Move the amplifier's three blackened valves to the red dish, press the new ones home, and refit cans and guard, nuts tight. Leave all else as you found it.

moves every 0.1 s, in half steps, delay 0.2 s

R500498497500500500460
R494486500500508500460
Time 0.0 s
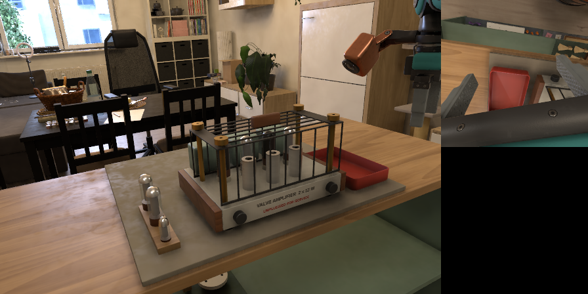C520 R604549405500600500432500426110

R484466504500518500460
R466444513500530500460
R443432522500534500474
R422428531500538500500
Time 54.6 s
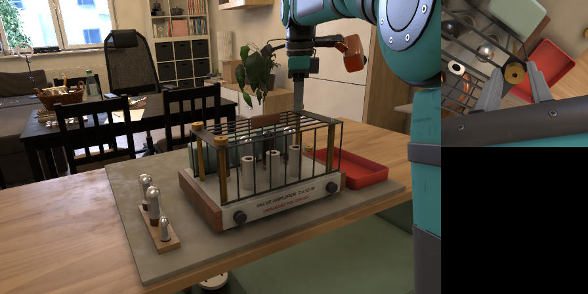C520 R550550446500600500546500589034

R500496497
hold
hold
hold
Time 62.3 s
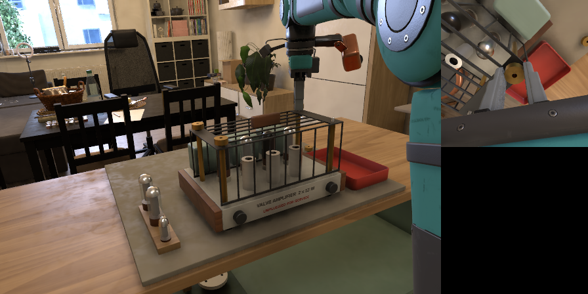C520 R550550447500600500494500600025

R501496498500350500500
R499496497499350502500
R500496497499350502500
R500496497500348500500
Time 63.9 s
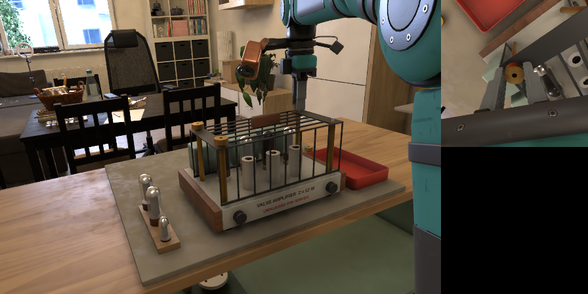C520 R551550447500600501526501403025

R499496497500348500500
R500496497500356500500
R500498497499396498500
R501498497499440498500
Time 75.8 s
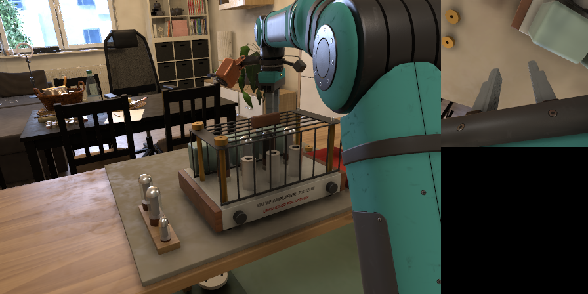C520 R535560471500600500450500413038

R407458387500548500500
R407458388500548500500
R408458386500548500500
R408458388499546501500
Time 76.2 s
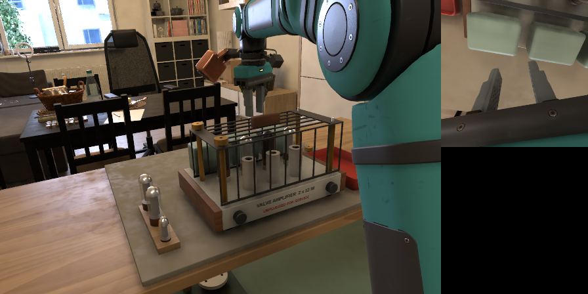C520 R520554454501600500429501430038

R408458388499546502500
R407458389499548502500
R407462387502548501500
R409468389502548501500
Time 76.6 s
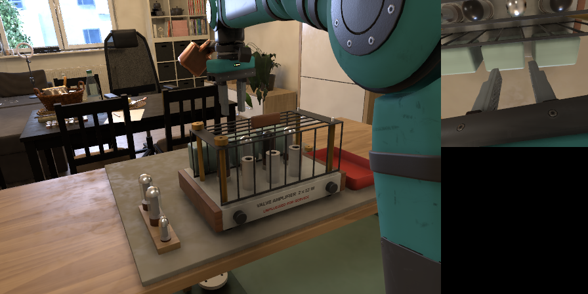C520 R505548437501600500413500450038

R422488403500548500500
R443514428499548502500
R465536456499542502500
R484542480500528502500
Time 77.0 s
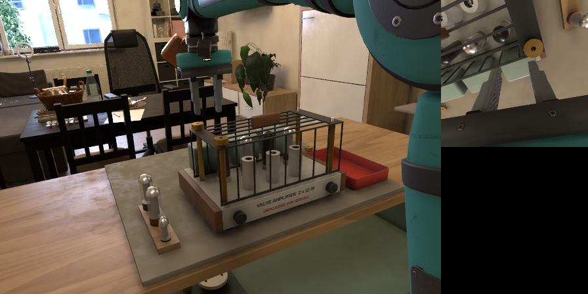C520 R491544420501600500403501475038

R493532491500536500500
R498518496500564500500
R500506496500596500500
R500500496500616500500
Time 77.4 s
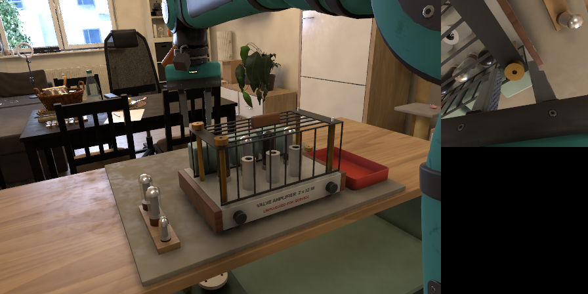C520 R488550417500600500400500496038

R502498498500624500500
R499496498500626500500
R501496497500626500500
R500496497500626500500
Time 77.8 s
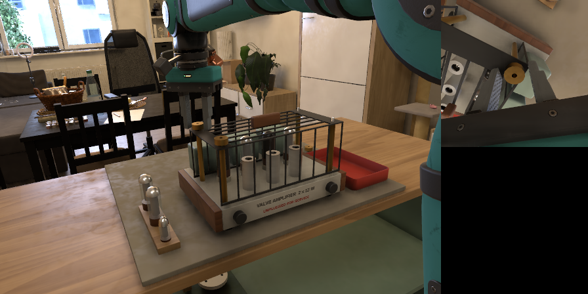C520 R488551417500600500416500555038

R500498497499626499500
R499498497498626499500
R499498497499604497500
R500496498500568498500
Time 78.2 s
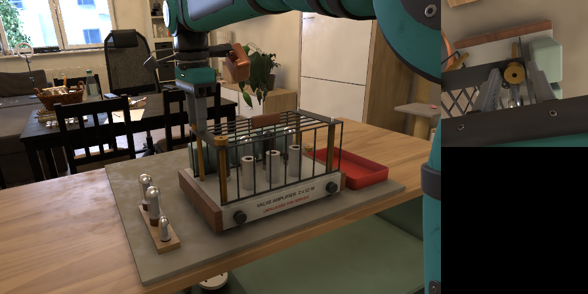C520 R488551417500600500471500596038

hold
hold
R500498496
hold
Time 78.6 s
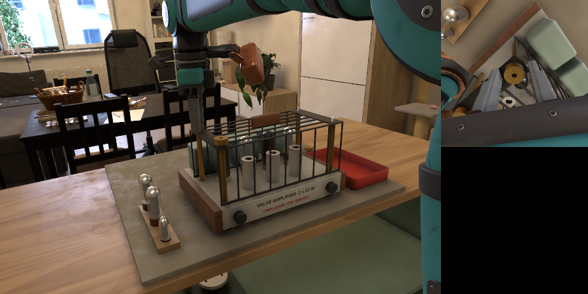C520 R488551417500600500509500600038

R500498496500498500474
hold
hold
hold
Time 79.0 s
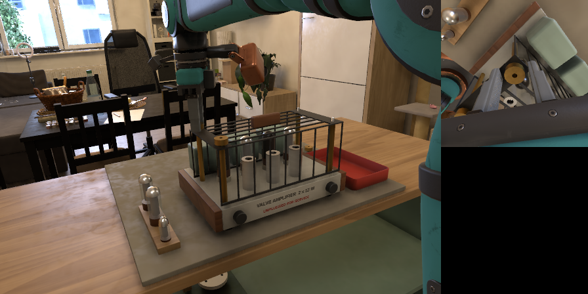C520 R488551417500600500509500600026

R500498498500492500500
R500496496500454500500
R502496496500410500500
R502496496500374502500
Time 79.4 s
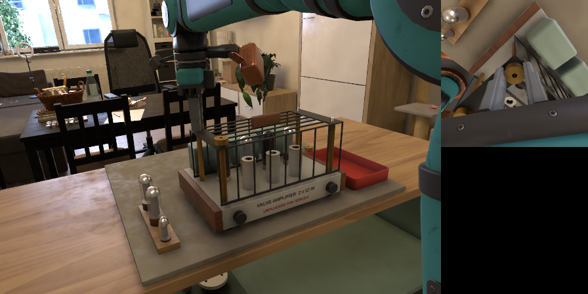C520 R488551417500600500503500600025

R500496496500358502500
R501496496499352502500
R502496496500350500500
R500496497500350500500
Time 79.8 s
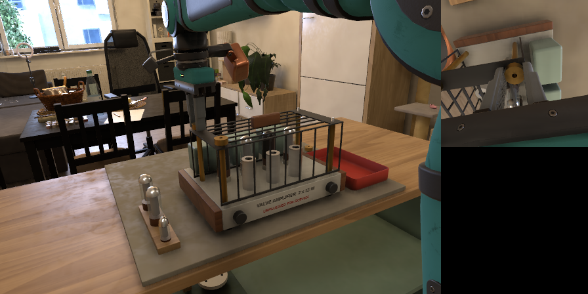C520 R488551417500600500436500577024

R500496497500350500500
R501496497500350500500
R500496498500350500500
R500496498500350500500
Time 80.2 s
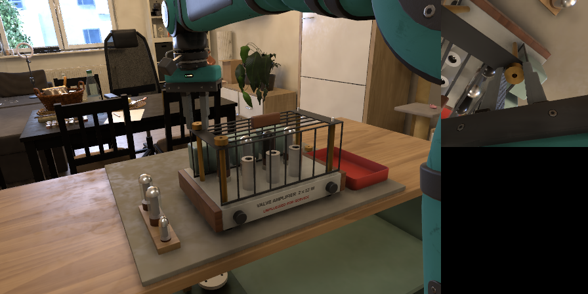C520 R488551417501600500400501505024

R500496498500350500500
R499496497500350500500
R499496497500350500500
R500496497500350500500
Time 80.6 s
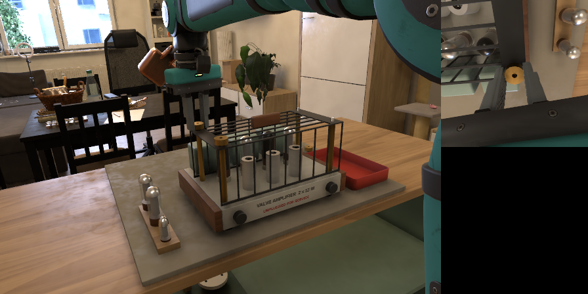C520 R488551417500600500429501429024

R501496497500350500500
R499496496500350500500
R499496496500350500500
R500496496500350500500
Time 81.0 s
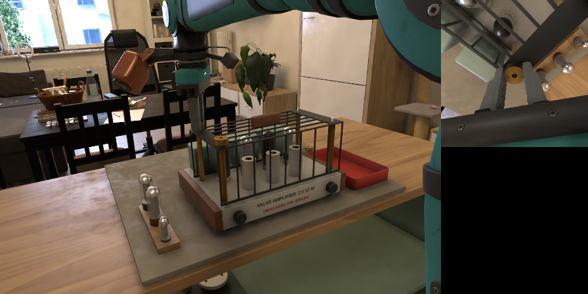C520 R488551417500600501504501400024

R499496496500350500500
R500496496500350500500
R498496496500350500500
R499496496500350500500
